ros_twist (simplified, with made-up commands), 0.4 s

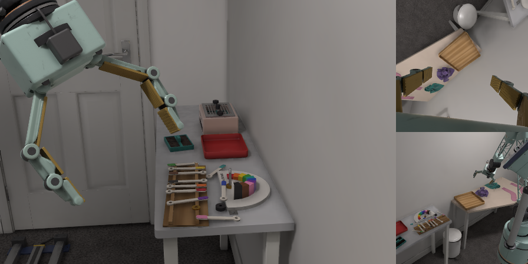R 667 -237 369, 52 -21 -83, 75 57 33, 176. Base. Camera 723 -858 649, 6 93 -35, 100 -8 -2

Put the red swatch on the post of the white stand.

twist: {linear: {x: 0.000, y: 0.000, z: 0.000}, angular: {x: 0.00, y: 0.00, z: 0.00}}
gripper: {position: 0.176}
cmd_vel: {linear: {x: 0.000, y: 0.025}, angular: {z: 0.000}}
